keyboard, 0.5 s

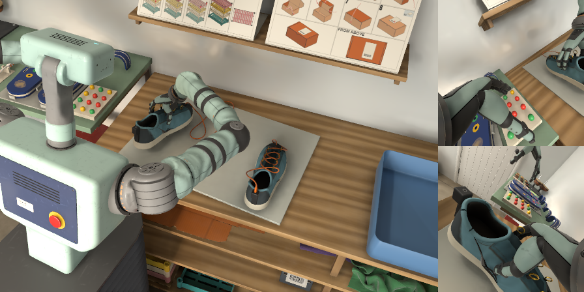R -153 1010 1166, -7 99 -12, -83 1 56, 63, tips 13 7 104, 18 82 105, 4 83 106. L -429 913 1209, 31 94 -15, -43 0 -90, 81, tips 13 10 103, 18 -89 104, 3 -90 105. Base. Camera 1123, 4 70 72, 100 -5 0

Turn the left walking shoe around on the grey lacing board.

R> a5 f28 s5 q8 x15
